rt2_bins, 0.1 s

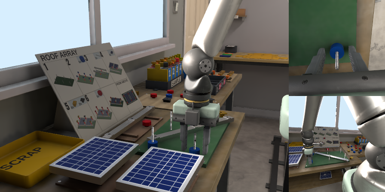R 316 -312 854, 0 0 -100, 0 100 0, 46. Base. Camera 1061 -124 1197, -88 -39 -26, -41 91 -1

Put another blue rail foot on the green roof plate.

0 121 127 136 128 128 128 149 128 128 128
